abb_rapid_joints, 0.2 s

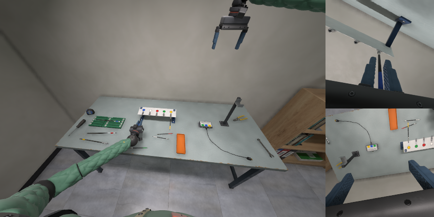R joints 124 47 -107 92 -67 97 -136, 800 -297 742, 0 0 -100, 0 100 0, 110. L joints 17 41 -50 99 -56 -39 114, 801 243 118, 99 -8 -9, 6 97 -22, 16. Torso joints 914. Camera 148 3 880, 74 3 -67, 4 -100 0
T_ROB_R: MoveAbsJ [124.3,46.6,-107.5,92.2,-67.0,97.1,-136.5], vmax, fine, tool0;
T_ROB_R: g_MoveTo 110.0;
T_ROB_L: MoveAbsJ [16.8,40.8,-50.1,98.7,-56.2,-38.8,113.7], vmax, fine, tool0;
T_ROB_L: g_MoveTo 16.4;
Set_torso [914.1];

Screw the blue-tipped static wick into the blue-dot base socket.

T_ROB_L: MoveAbsJ [12.3,37.9,-43.0,98.1,-60.3,-32.4,137.8], vmax, fine, tool0;
T_ROB_L: g_MoveTo 0.4;
